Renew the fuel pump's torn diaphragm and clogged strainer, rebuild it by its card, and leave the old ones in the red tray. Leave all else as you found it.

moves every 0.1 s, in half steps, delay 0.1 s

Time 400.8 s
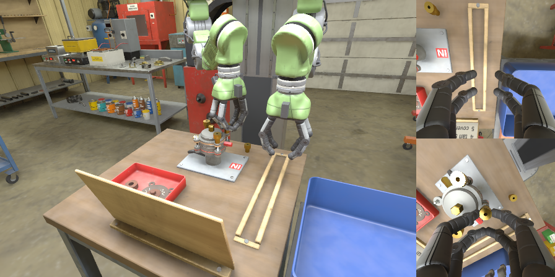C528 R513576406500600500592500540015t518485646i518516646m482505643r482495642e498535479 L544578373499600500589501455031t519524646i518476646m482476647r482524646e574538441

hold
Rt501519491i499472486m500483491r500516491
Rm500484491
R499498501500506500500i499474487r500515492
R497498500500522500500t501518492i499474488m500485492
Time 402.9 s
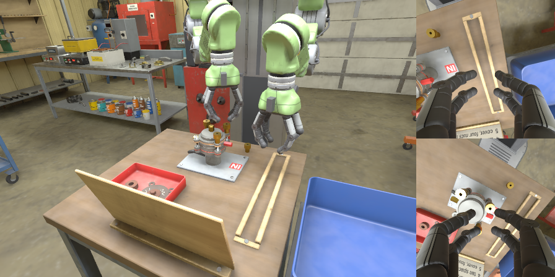C528 R508566407500600500600500502033t519475647i518524646m482520646r482481645e497529479 L541577382500600500568500427031t519524646i518476646m482476647r482524646e575537446

R392506533500524500500 L468494587500592500500
R384516534500526500500r500498501 L471494590501594499500
R382520532501528501500 L473494590501596499500
R382520532500528503500 L478496589501594501500
R384520534500528503500 L479500587501592501500
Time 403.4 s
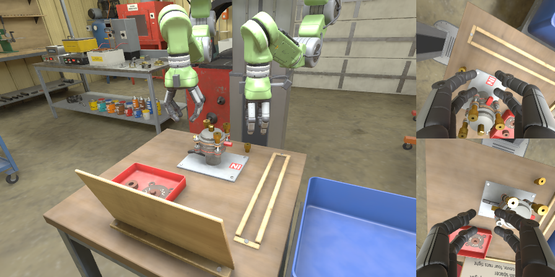C528 R477569415501600500598499478032t518476646i518524647m482524646r482476647e491531486 L532576405500600499487499401031t519524646i518476646m482476647r482524646e582534459

R384518534500526503500 L482508584501592501500
R393520529501524501500 L488530571501578499500e535494516
R405522526501522501500e486504495 L491552557501562499500e529512510
R437522518500516503500e489488503 L494570538501540501500e521532506
R469520510e499486504 L498574520501522501500e514538505
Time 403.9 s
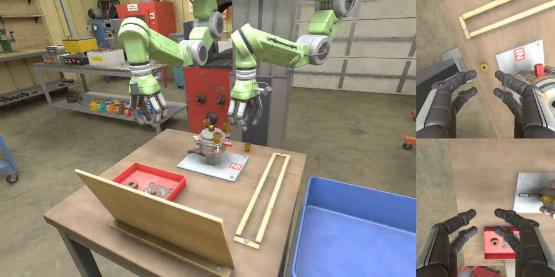C528 R448576422501600500590499456032t518476646i518524647m482524646r482476647e484532487 L527586425501600500423500436031t519524646i518476646m482476647r482524646e592535465

R489512503500502503500 L500558508501510501500
L502538504
L503518503
hold
hold
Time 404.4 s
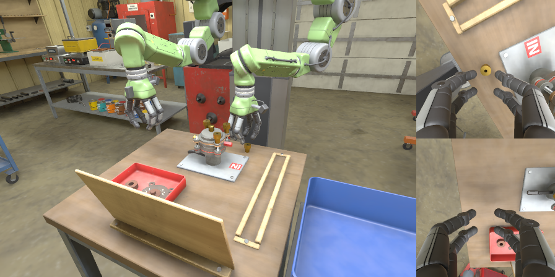C528 R446577422500600500589500455032t518476646i518524647m482524646r482476647e484532487 L527596426500600500420500440031t519524646i518476646m482476647r482524646e593539465

hold
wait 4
R501500501 L501514501500502500500
L501528501
L501528501499502501500
R501498501 L501522501
